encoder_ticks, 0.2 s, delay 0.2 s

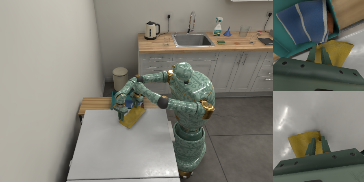R joints 107 17 -86 63 -119 100 -14, 669 -82 83, 10 18 -98, 48 -87 -11, 20. L joints 120 -20 -101 62 -107 94 -100, 505 -179 91, 14 -5 -99, -45 89 -11, 19. Torso joints 183. Base. Camera 953 1004 1238, -29 -74 -61, -93 37 -1
3266,2241,1072,2762,694,3184,1894,20,3417,1823,902,2757,833,3115,912,19,183,0,0,2048

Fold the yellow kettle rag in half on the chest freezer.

3293,2232,1021,2741,726,3163,1891,26,3413,1819,908,2753,826,3098,923,23,182,0,0,2048
